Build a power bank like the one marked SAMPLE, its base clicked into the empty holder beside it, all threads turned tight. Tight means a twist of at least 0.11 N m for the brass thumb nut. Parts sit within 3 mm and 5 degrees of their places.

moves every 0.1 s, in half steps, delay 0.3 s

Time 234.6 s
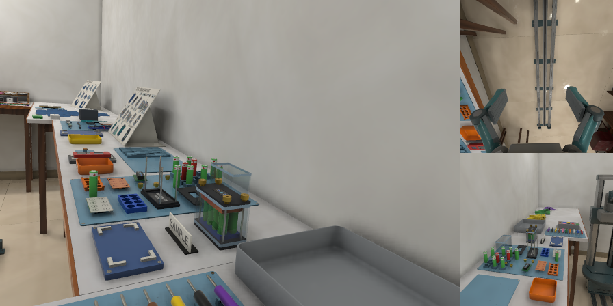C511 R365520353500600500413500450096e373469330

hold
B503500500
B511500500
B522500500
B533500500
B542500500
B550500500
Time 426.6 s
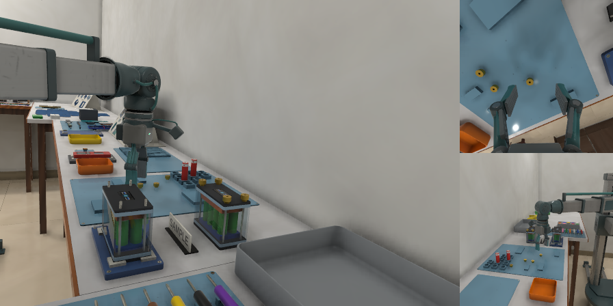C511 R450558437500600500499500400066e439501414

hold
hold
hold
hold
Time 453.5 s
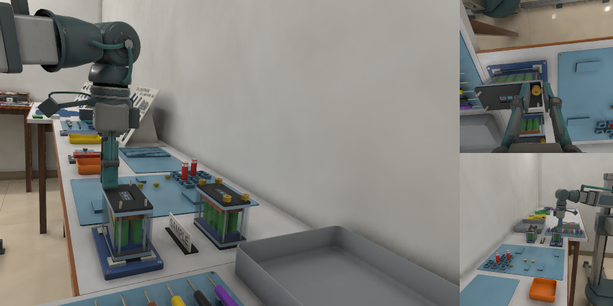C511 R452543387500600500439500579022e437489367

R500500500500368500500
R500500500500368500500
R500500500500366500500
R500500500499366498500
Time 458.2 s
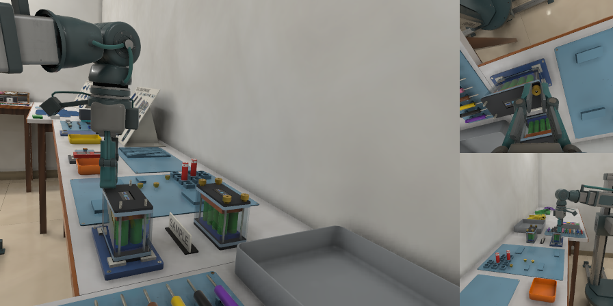C511 R452543387500600500487500599014e437489367

R500498500500634500500
R500498500500634500500
R500498500500632500500
R500498500500632500500
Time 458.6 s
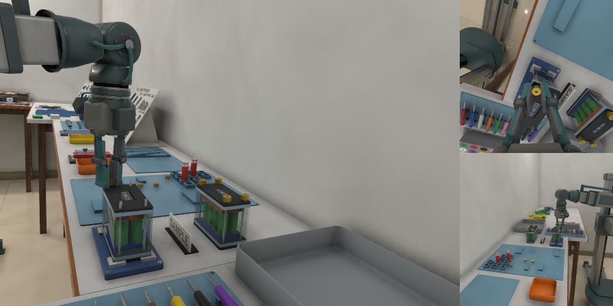C511 R452543387500600500564500577014e437489367

R500498500500634500500
R500498500500610500500
R500498500500566500500
hold
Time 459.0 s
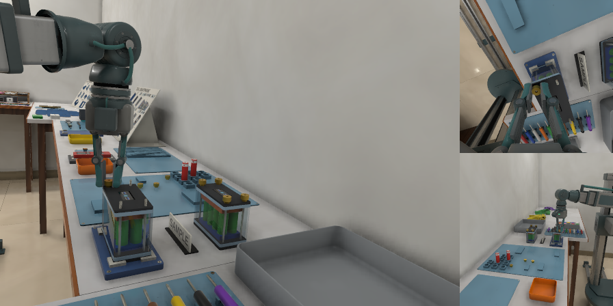C511 R452543387500600500600500507014e437489367

hold
hold
hold
R500498500500500500510
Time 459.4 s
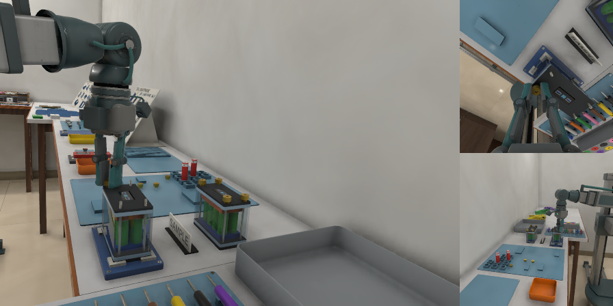C511 R452543387500600500595500469014e437489367

R500498500500500500508
hold
hold
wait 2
R500500500500476500500
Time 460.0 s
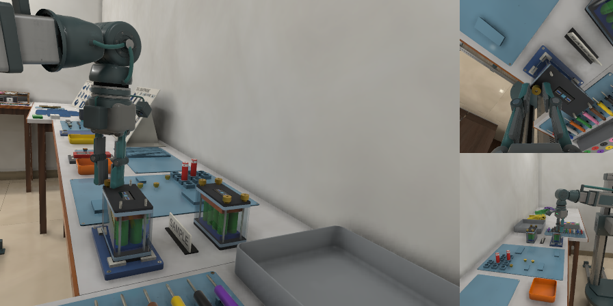C511 R452543387500600500595500468022e437489367

R500500500500436500500
R500500500500398500500
R500500500500378500500
R500500500500372500500
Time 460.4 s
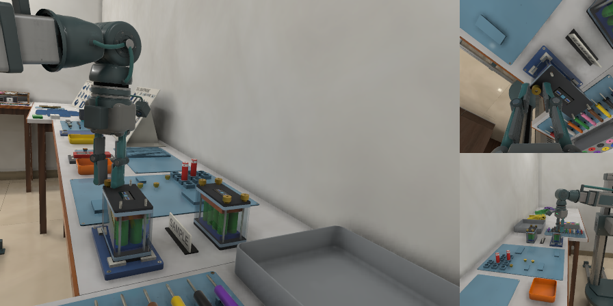C511 R452543387500600500597500476022e437489367

R500500500500370500500
R500500500500370500500
R500500500500370500500
R500500500500370500500
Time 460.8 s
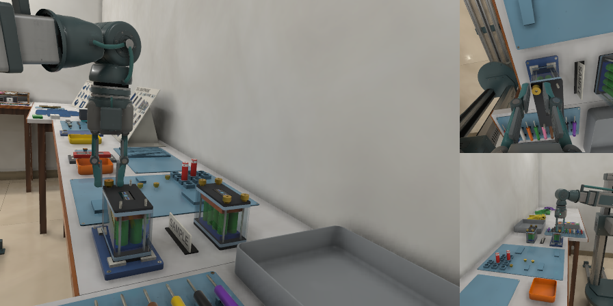C511 R452543387500600500589500546022e437489367

R500500500500370500500
R500500500500372500500
R500500500500372500500
R500500500500370500500
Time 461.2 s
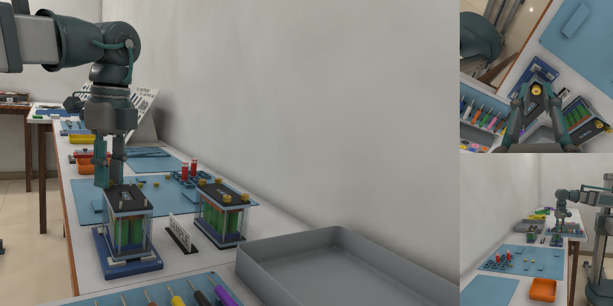C511 R452543387500600500529500596022e437489367

R500500500500370500500
R500500500500370500500
R500500500500370500500
R500500500500370500500
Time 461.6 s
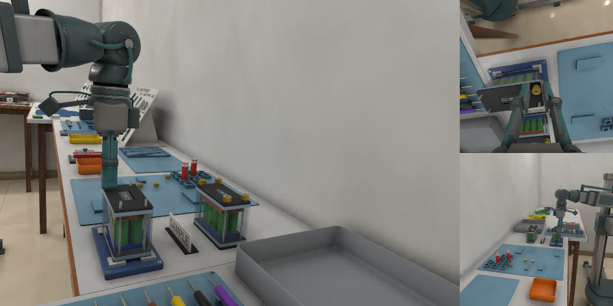C511 R452543387500600500453500588022e437489367

R500500500500370500500
R500500500500372500500
R500500500500372500500
R500500500500370500500
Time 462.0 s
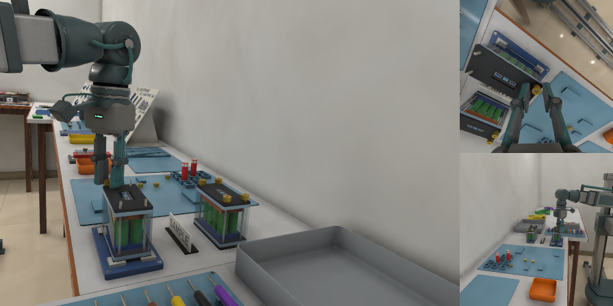C511 R452543387500600500404500529022e437489367

R500500500500370500500
R500500500500370500500
R500500500500370500500
R500500500500370500500
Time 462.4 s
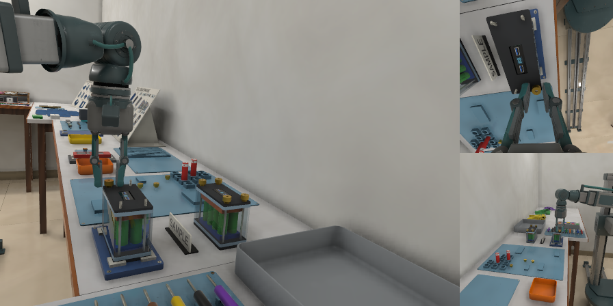C511 R452543387500600500412500452022e437489367

R500500500500370500500
R500500500500372500500
R500500500500372500500
R500500500502394499500
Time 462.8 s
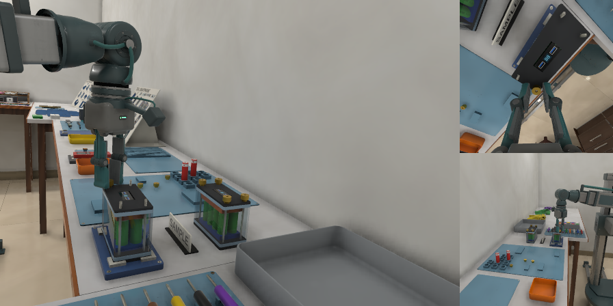C511 R452543387500600500472500404022e437489367

R500500500502436499500
hold
R500500500500494500500
hold
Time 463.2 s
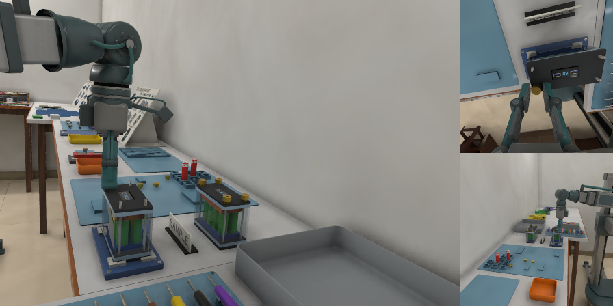C511 R452543387500600500542500409022e437489367

hold
R500500500500500500489
hold
hold
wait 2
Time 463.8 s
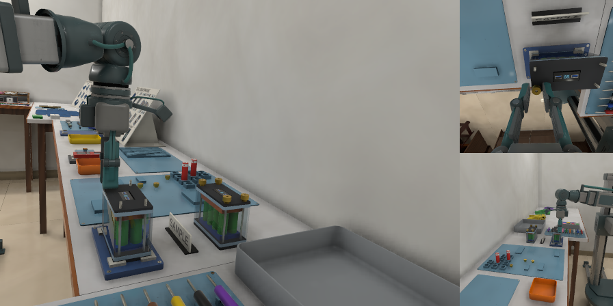C511 R452543387500600500547500412022e437489367

hold
R500500500500524500496
R500500500500566500505
R500500500500602500500
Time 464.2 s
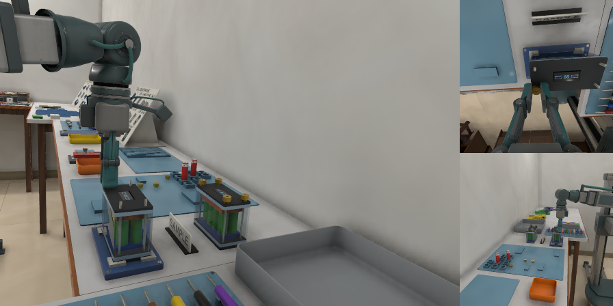C511 R452543387500600500547500412014e437489367

R500500500500622500500
R500500500500628500500
R500500500500630500500
R500500500500630500500
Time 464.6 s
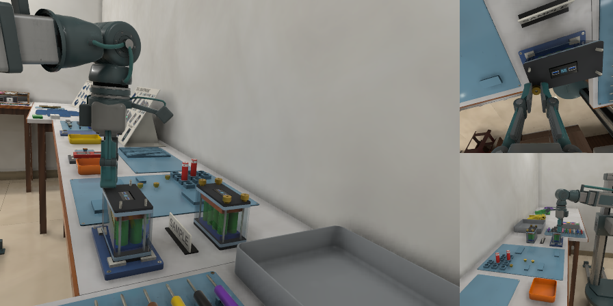C511 R452543387500600500517500401014e437489367

R500500500500630500500
R500500500500630500500
R500500500500632500500
R500500500500632500500
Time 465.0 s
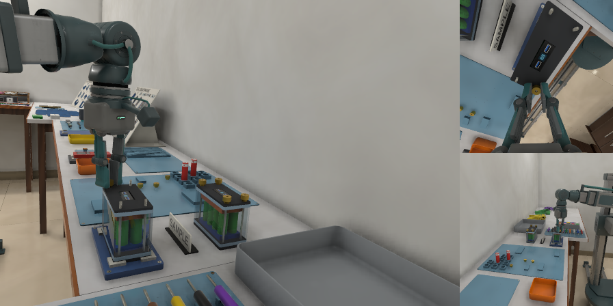C511 R452543387500600500443500418014e437489367

R500500500500630500500
R500500500500630500500
R500500500500630500500
R500500500500630500500
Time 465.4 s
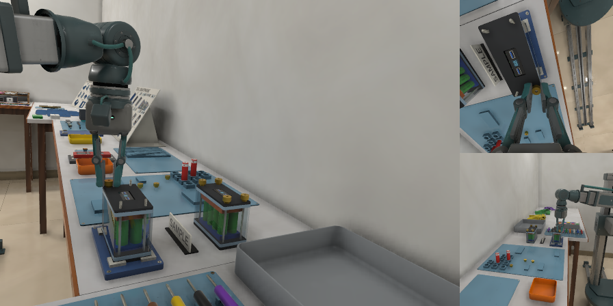C511 R452543387500600500401500484014e437489367

R500500500500630500500
R500500500500632500500
R500500500500632500500
R500500500500608500500
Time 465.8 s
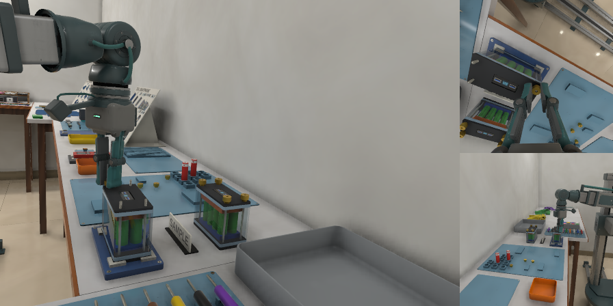C511 R452543387500600500419500559014e437489367

R500500500500566500500
hold
hold
hold
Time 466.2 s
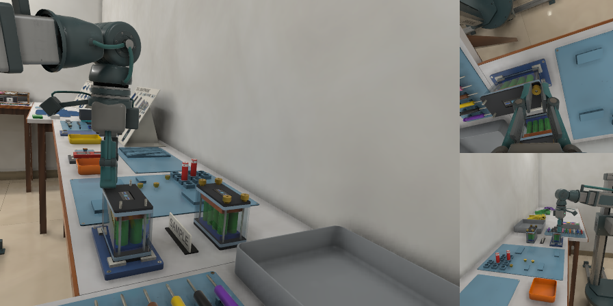C511 R452543387500600500482500598015e437489367

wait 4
R500502500
hold
hold
R500502500500500500510
R500502500500500500507
hold
hold
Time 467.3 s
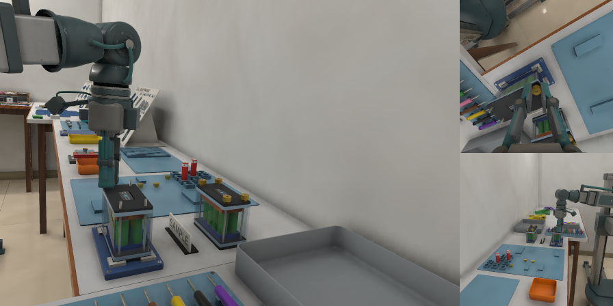C511 R452543387500600500494500600015e437489367

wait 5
R500500500500496500500
R500500500500482500500
R500500500500468500500
R500500500500472500500
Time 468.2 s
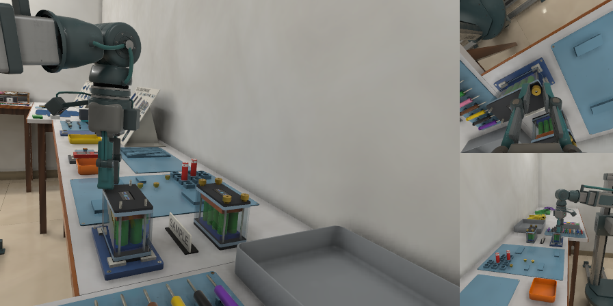C511 R452543387500600500494500600022e437489367

hold
hold
hold
R500500500500500500489
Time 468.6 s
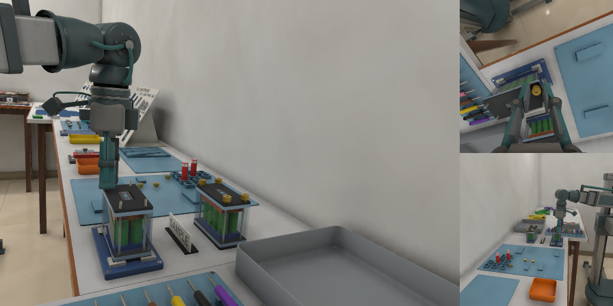C511 R452543387500600500480500598022e437489367

hold
hold
hold
hold
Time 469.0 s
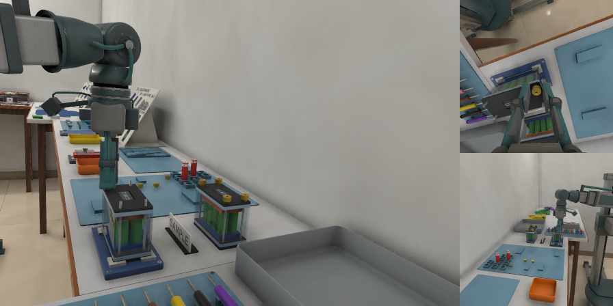C511 R452543387500600500478500598016e437489367

hold
R500500500500508500495
R500500500500544500500
R500500500500588500500
R500498500502618499500
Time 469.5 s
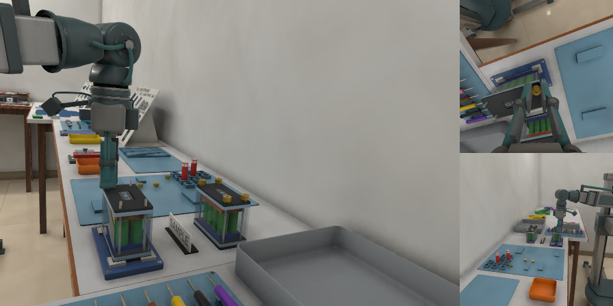C511 R452543387500600500479500598015e437489367

R500498500502622499500
R500498500500588500500
R500498500500546500504
hold
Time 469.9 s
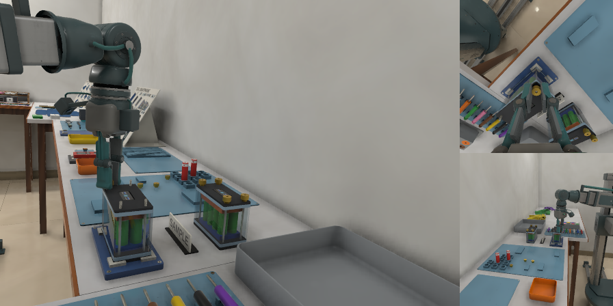C511 R452543387500600500529500596015e437490367

hold
hold
hold
hold
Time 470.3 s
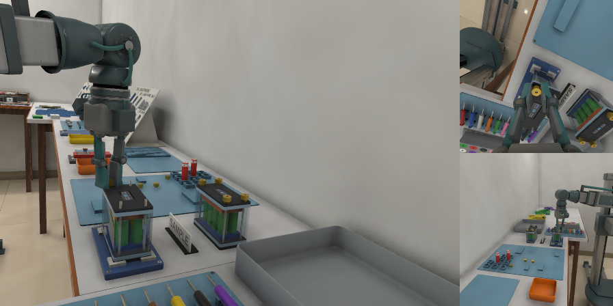C511 R452544387500600500556500583015e437490367

hold
R500496500
hold
R500494500
hold
hold
R500494500500500500511
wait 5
R500502500500478500500
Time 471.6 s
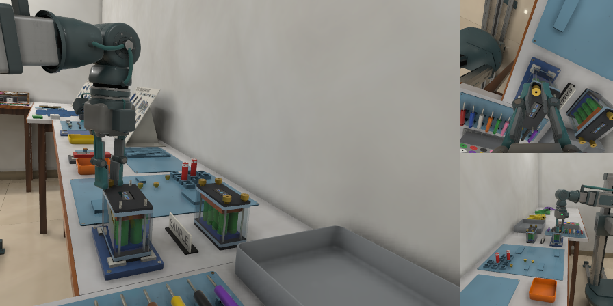C511 R452543387500600500556500583022e437489367

R500500500500438500500
R500500500500402500500
R500500500500384500500
R499484503500400500500
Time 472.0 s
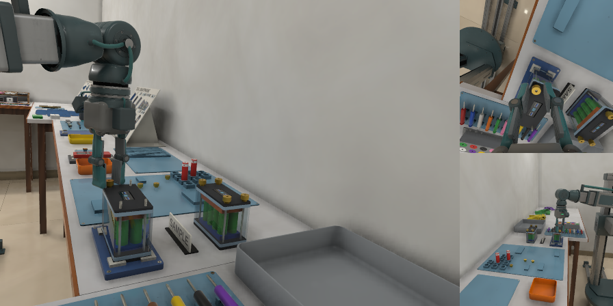C511 R452543387500600500553500585026e437489367

R499456507500436500500
R498448528500462500500
R495468558500468500500
R495498580500462500500
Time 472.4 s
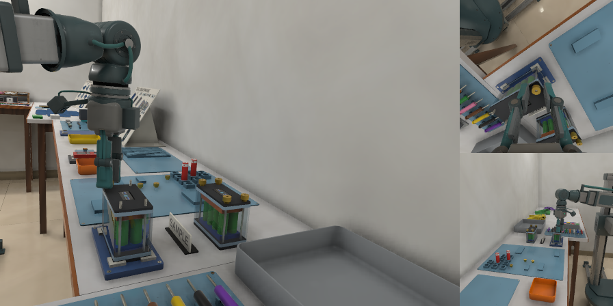C511 R452542388500600500495500600026e437489367

R494518586500458500500
R495526580500456500500
R495528574500456500500
R495528570500456500500
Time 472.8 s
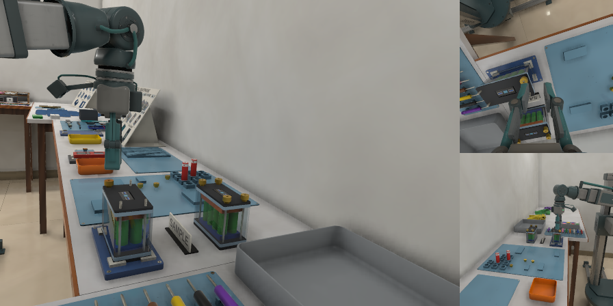C511 R451536396500600500471500596026e437484375

R494528568500456500500
R495526565500456500500
R495526565500456500500
R496524564500456500500
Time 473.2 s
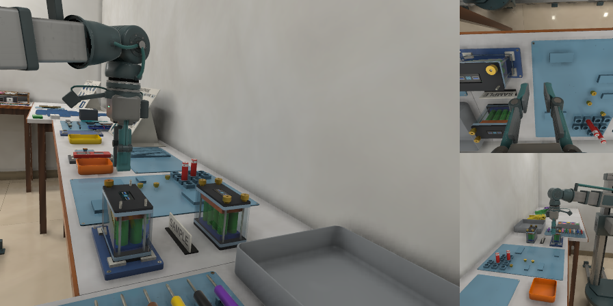C511 R450541409500600500446500584026e437487388

R495526563501456502500
R495526563501456502500
R495526563500456500500
R496526564502456499500
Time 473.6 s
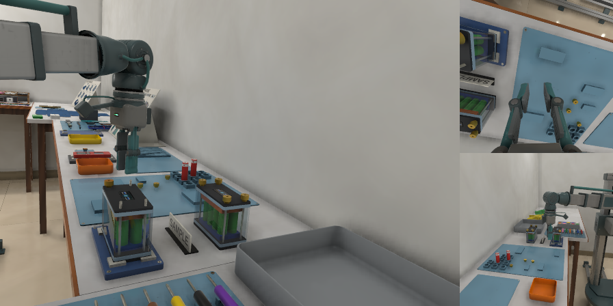C511 R449546421500600500426501567026e437491399

R495526567502456499500
R494528568500456500500
R495528570500456500500
R495530574500456500500
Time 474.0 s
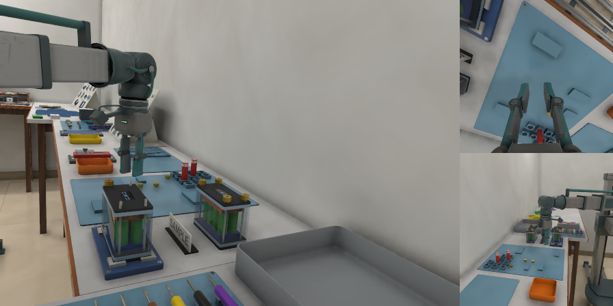C511 R448550432500600500410500544026e437495410

R495532580500456500500
R495532580500458500500
R495530574500464500500
R495522556501476502500
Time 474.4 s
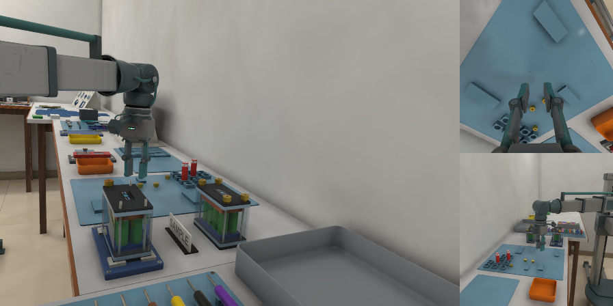C511 R447555445500600500402500518026e437499422

hold
R499504512502496499500
hold
hold
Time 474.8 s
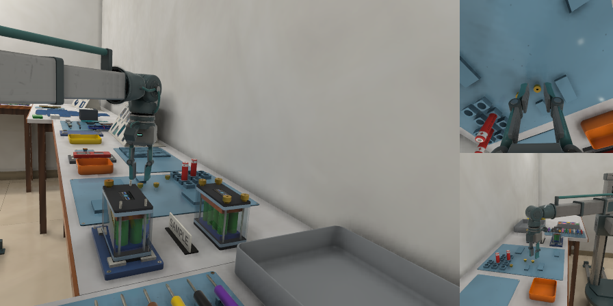C511 R446561458500600499400500496026e437504435

hold
hold
hold
hold
